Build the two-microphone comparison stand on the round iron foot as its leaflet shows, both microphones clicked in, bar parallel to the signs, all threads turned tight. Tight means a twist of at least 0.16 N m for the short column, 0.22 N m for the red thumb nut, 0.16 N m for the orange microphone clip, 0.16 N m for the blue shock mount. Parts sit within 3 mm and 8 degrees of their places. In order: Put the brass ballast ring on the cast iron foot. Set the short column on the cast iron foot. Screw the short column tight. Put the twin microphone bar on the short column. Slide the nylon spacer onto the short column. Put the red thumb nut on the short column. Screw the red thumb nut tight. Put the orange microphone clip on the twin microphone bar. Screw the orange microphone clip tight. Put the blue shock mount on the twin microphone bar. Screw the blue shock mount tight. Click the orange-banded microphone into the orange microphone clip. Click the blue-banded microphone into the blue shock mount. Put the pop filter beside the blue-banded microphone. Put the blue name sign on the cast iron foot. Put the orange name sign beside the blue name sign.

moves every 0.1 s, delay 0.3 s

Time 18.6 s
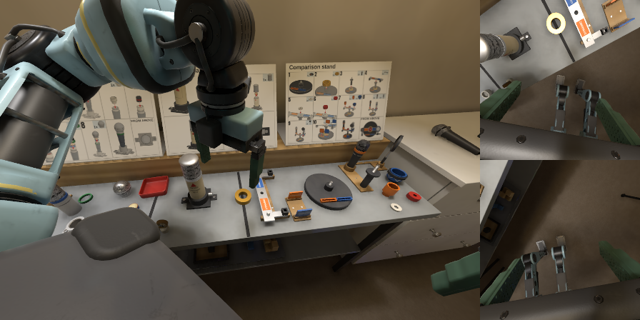C540 R574562254500600499582499443110e620519195 L493557308501600499582499442110e419514329 E535541

hold
B501499503
B503495512
B506491524
B509486536
B511482547
B513479556
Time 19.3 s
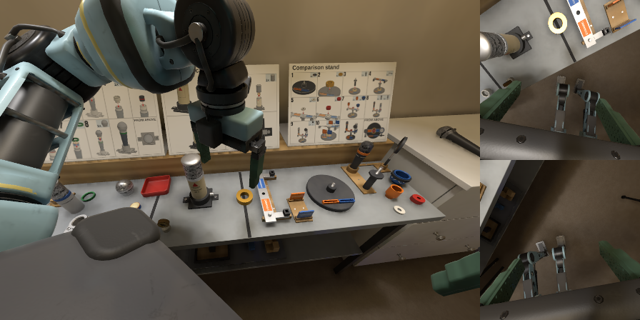C540 R574562254501600499582499443110e620519194 L493557308501600499582499442110e421515329 E535541

B516476563
B518474569
B519473573
B519472576
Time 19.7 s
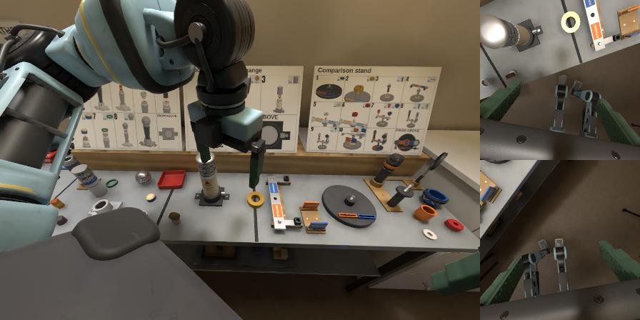C540 R574562254501600499582499443110e621519196 L493557308501600499582499442110e420515329 E535541

B519472575
B519472574
B518474570
B516476564
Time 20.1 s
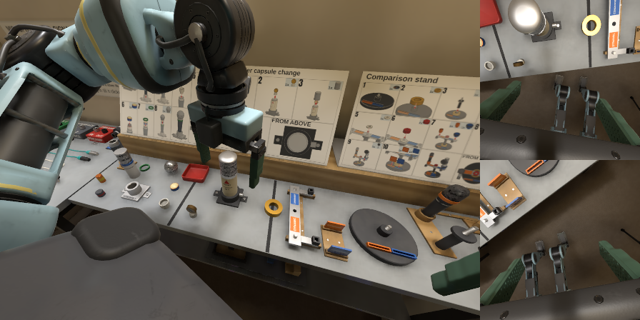C540 R574562254500600499582499443110e620519195 L493557308501600499582499442110e420515329 E535541

B514479558
B512482548
B509486537
B506490526
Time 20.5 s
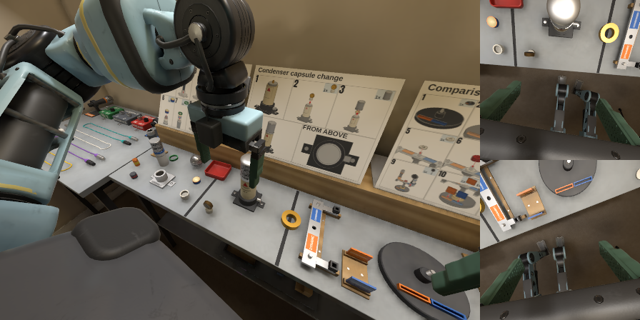C540 R574562254500600499582499443110e620519195 L493557308501600499582499442110e419515329 E535541

B503494514
hold
hold
hold
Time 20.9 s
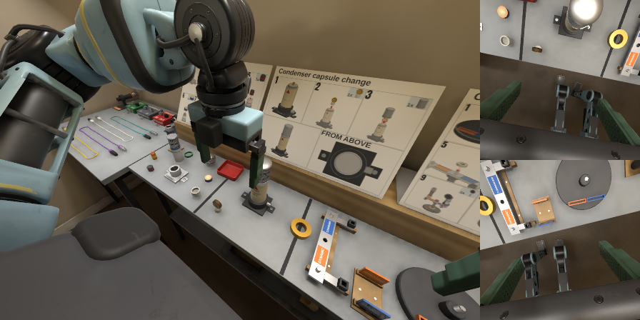C540 R574562254500600499582499443110e620519195 L493557308501600499582499442110e419514329 E535541

hold
hold
E499500
E483504
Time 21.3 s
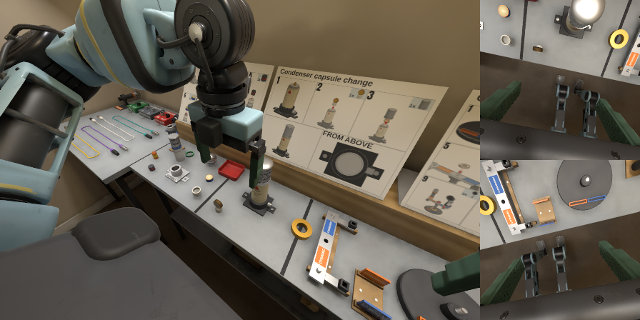C540 R574562254500600499582499443110e620519195 L493557308501600499582499442110e419515329 E535541

E454511
E422519
E399524
E395525
E411521
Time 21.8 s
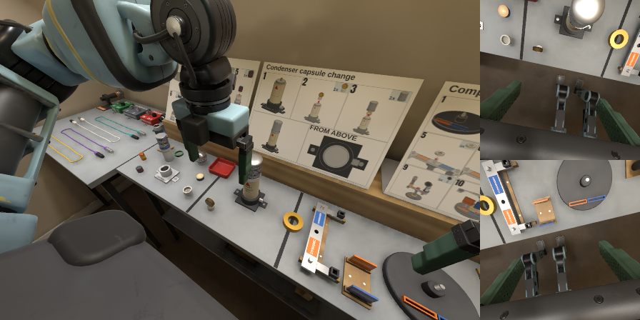C542 R569561266501600499590499456110e624519215 L481556306501600499590499456110e405514316 E526543

E444514
hold
hold
hold
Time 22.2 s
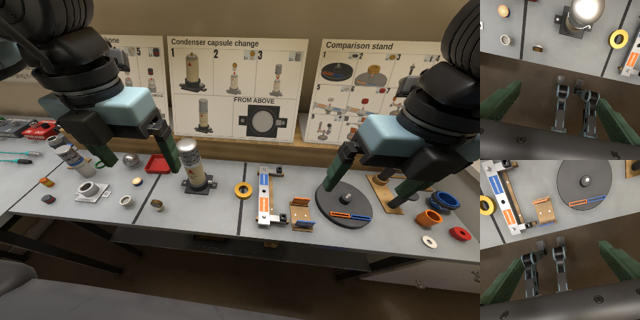C548 R549559292501600500600499495110e620517266 L453554294501600499600499494110e379512273 E503548

hold
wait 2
R492505504500504500468
R482512509500510500500
R468525517500518500500
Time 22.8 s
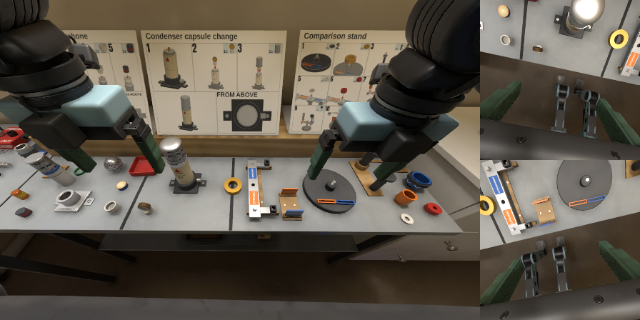C548 R547559293501600500600499498110e619516271 L450554293501600500600499498110e378512270 E501549

R456537524500525500500
R448544527500529501500e452510535
R445545528500530501500e449511532
R445544528500531501500
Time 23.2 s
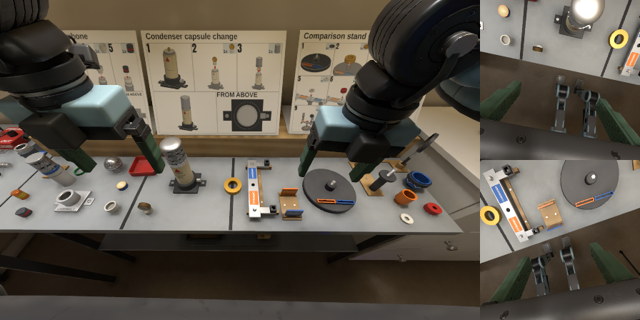C548 R537567299501600500598499478078e607519281 L450554293501600500600499498110e378512270 E501549

R446545528501531501500
R448546528501530501500
R451544526501527501500
R463539519501520501500
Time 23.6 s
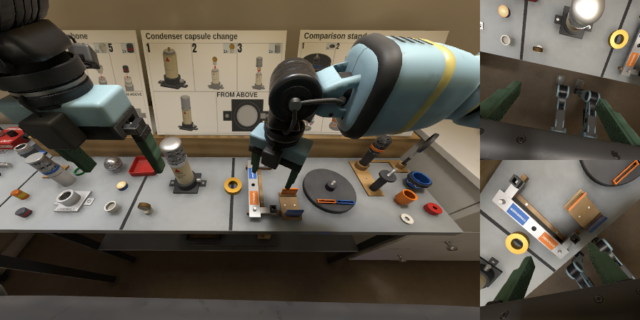C548 R513587311501600499577499437078e584526294 L451554293501600500600499498110e378512270 E501549

R478532511501513501500
R491519506
R497508502
R500503500500500500500
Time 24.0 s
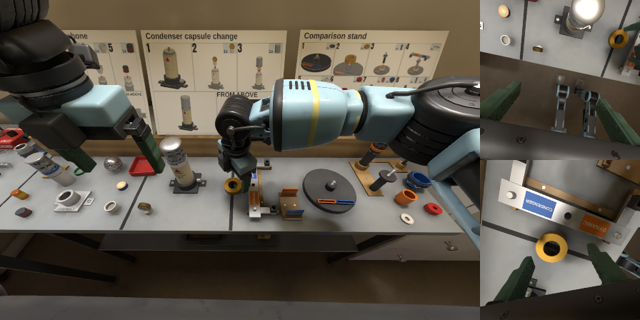C548 R496605321500600500551499414078e566536298 L451554293501600499600499498110e378512270 E501549

R500501500
hold
hold
R502505502
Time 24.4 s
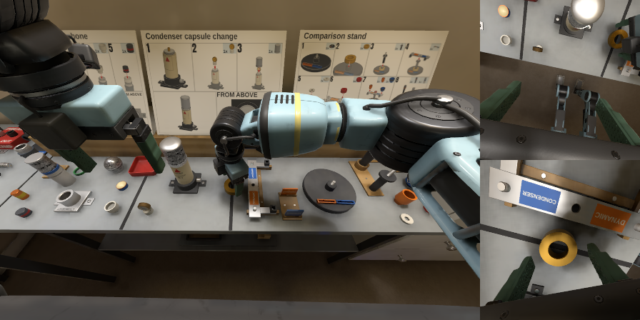C548 R494609322500600500548500412078e565537298 L450554293501600500600499498110e378512270 E501549

R503510503
R502514502
R500515501
R500510500
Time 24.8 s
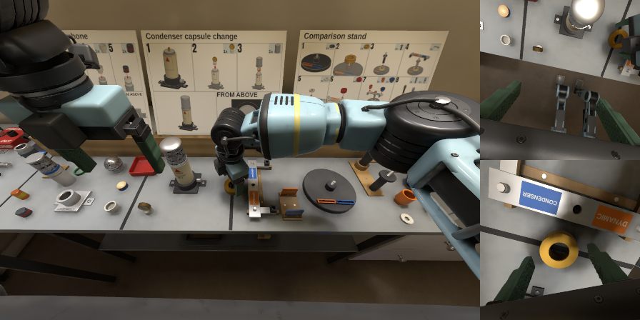C548 R494611322500600500548500412078e565538298 L450554293501600500600499498110e378512270 E501549

hold
hold
hold
R500500500500500500460
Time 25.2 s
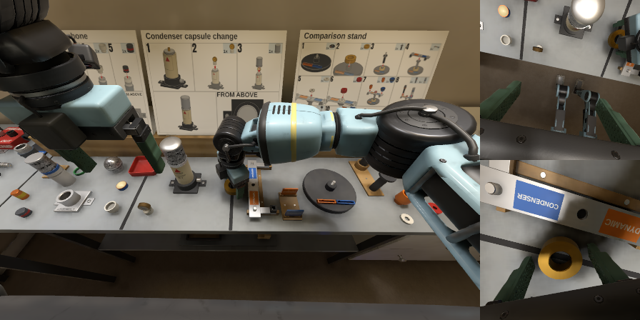C548 R495615323500600500548500412078e565541298 L450554293501600499600499498110e378512270 E501549

R500500500500500500460
R500500500500500500460
R500500500500500500460
R500500500500500500490
R500500500500500500490
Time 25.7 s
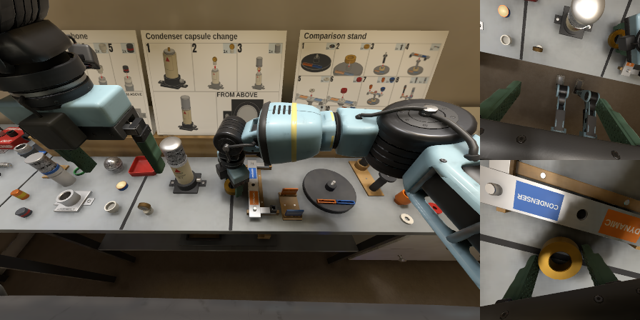C548 R495615323500600500548500412057e565541298 L450554293501600499600499498110e378512270 E501549

R500496500500500500490e500494500
R500490500
R504479500
R514467499500498500500
R528462499500495500500
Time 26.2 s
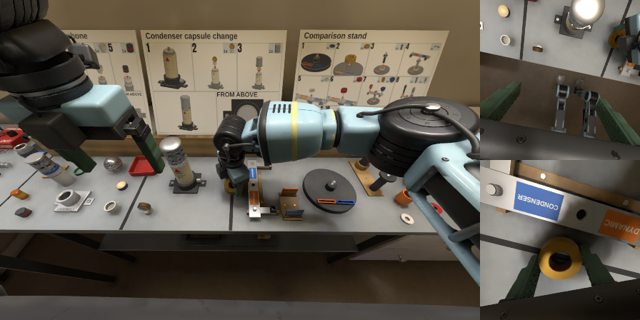C548 R495613322500600500548500412057e565539298 L450554293501600499600499498110e378512269 E501549

R544468498500492500500
R556478498500490500500
R560489498500489500500e552492484
R560497499500489500500e552495480
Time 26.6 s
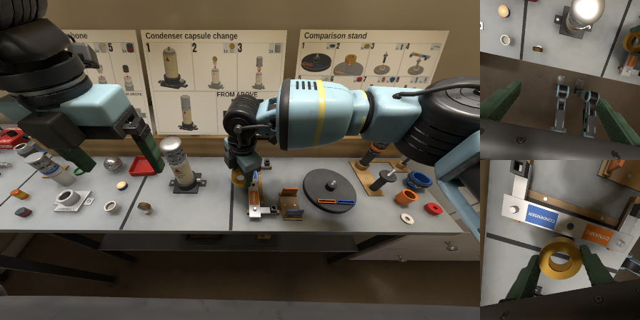C548 R504601322500600500553500415057e572533297 L451554293501600500600499498110e378512270 E501549

R561500498500489499500e550499477
R561500498500489499500e548502474
R561498499500489500500e545503471
R561499498500489500500e542504468
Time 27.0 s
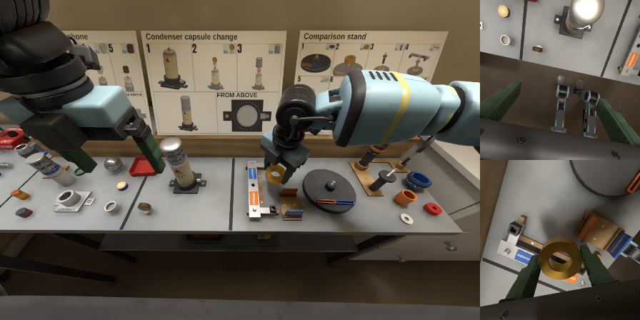C548 R533597321500600500568500426057e601529287 L450554293501600499600499498110e378512270 E501549

R560500498500489499500e537503467
R552501498500490499500e529504472
R541505499500493499500e522505477
R526506499500496500500e512503486
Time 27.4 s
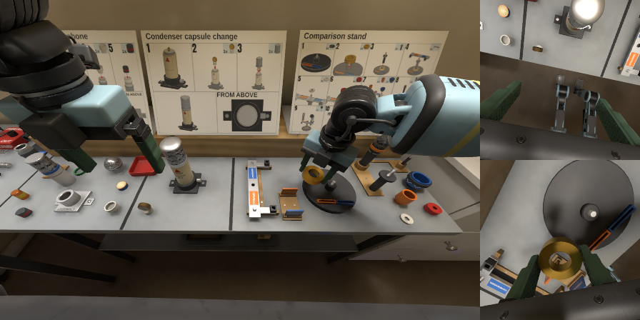C548 R560597320500600500579500439057e620531273 L450554293501600499600499498110e377512270 E501549

R511503500500498500500
hold
hold
hold
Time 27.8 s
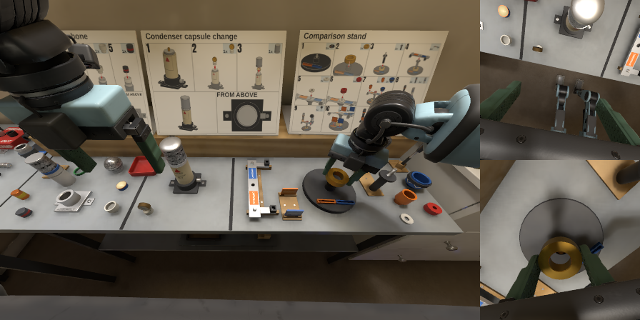C548 R573599319500600500584500445057e626533266 L450554293501600500600499498110e377512270 E501549

hold
R499502498
R499506498
R500510498
R500512500
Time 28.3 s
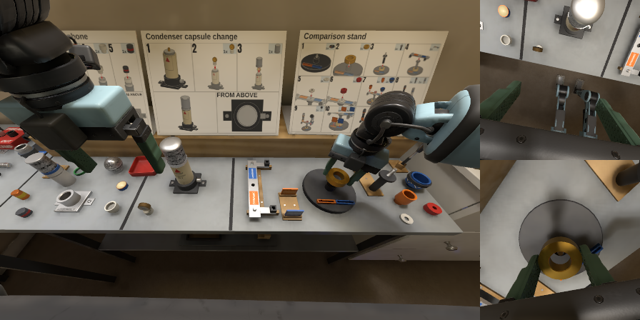C548 R572599319500600500584500445057e627533266 L450554293501600499600499498110e377512270 E501549

R500509500
R500504500
R500504500
R500506500
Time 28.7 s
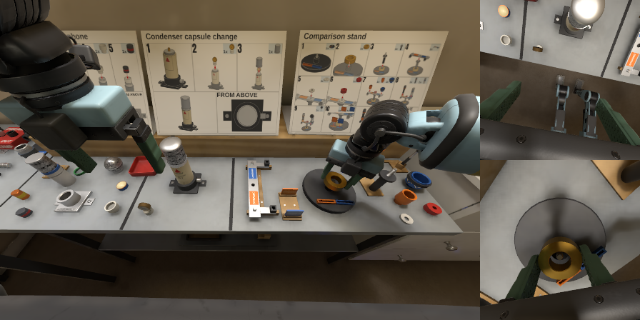C548 R572604319500600500584500446057e627534266 L450554293501600499600499498110e377512270 E501549

R500508500
R500510500
R500510500
R500509500
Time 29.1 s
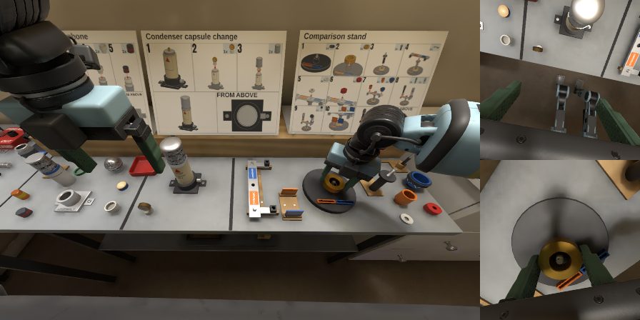C548 R572607319500600500584500446057e626536267 L450554293501600499600499498110e378512270 E501549

R500505500
hold
hold
R500502499500500500510
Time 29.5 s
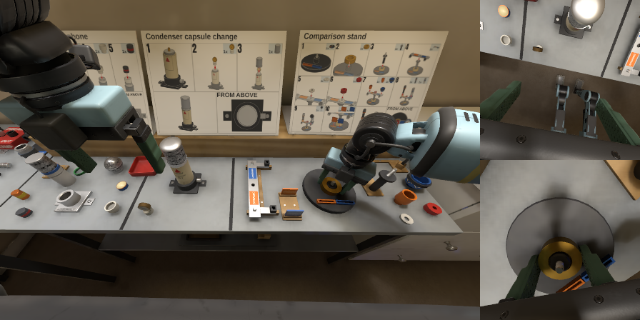C548 R572611319500600500584500446057e626538267 L450554293501600500600499498110e378512270 E501549

hold
hold
hold
hold
